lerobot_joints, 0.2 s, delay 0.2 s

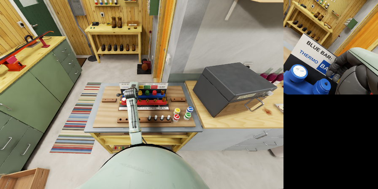R joints -16 18 103 -13 -67 13, 719 157 1001, 31 0 -95, 95 4 31, 46, tips 17 23 148, 32 88 150, 8 88 150, -13 49 73. Torso joints 703. Base. Head 7 49. Camera 107 10 1680, 65 8 -75, 12 -99 0
{"j1.pos": -16.4, "j2.pos": 17.5, "j3.pos": 103.0, "j4.pos": -13.1, "j5.pos": -67.2, "j6.pos": 13.1, "grip.pos": 40, "thumb_x.pos": 16.5, "thumb_y.pos": 23.3, "thumb_z.pos": 148.3, "index_x.pos": 31.6, "index_y.pos": 88.2, "index_z.pos": 149.9, "middle_x.pos": 7.5, "middle_y.pos": 88.2, "middle_z.pos": 149.9, "ring_x.pos": -13.3, "ring_y.pos": 49.1, "ring_z.pos": 72.8, "t1.pos": 703.2, "forward.pos": 0.0, "left.pos": 0.0, "turn_left.pos": 0.0, "pan.pos": 7.0, "tilt.pos": 49.0}

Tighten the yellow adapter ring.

{"j1.pos": -3.0, "j2.pos": 18.6, "j3.pos": 101.3, "j4.pos": 17.5, "j5.pos": -67.7, "j6.pos": -18.6, "grip.pos": 40, "thumb_x.pos": 19.2, "thumb_y.pos": 23.6, "thumb_z.pos": 148.4, "index_x.pos": 31.0, "index_y.pos": 89.9, "index_z.pos": 149.9, "middle_x.pos": 8.0, "middle_y.pos": 89.5, "middle_z.pos": 149.8, "ring_x.pos": -13.3, "ring_y.pos": 48.8, "ring_z.pos": 78.7, "t1.pos": 703.2, "forward.pos": 0.0, "left.pos": 0.0, "turn_left.pos": 0.0, "pan.pos": 6.9, "tilt.pos": 49.0}
